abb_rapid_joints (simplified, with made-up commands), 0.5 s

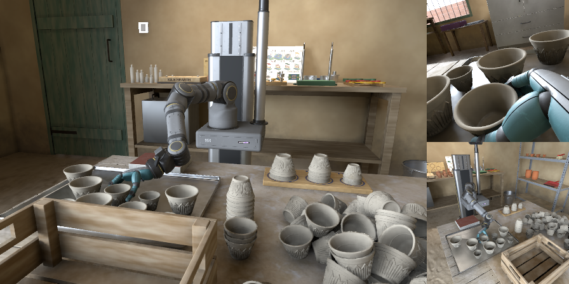R joints 34 85 52 65 38 -63 3, 706 -173 29, 84 -12 -53, -14 -99 0, 50, tips 13 6 105, 18 70 106, 3 67 106. Torso joints 243. Base. Camera 1384 247 379, -95 -21 -25, -22 98 0
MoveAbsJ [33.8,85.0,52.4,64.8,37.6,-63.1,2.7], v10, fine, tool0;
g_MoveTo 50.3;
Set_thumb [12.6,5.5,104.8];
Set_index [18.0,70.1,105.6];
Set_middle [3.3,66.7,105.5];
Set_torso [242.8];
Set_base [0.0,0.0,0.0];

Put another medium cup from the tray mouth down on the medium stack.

MoveAbsJ [41.3,74.9,58.5,79.9,55.5,-67.1,-20.0], v150, fine, tool0;
g_MoveTo 33.3;
Set_thumb [13.6,20.9,103.8];
Set_index [17.9,60.0,104.5];
Set_middle [3.2,59.8,104.3];
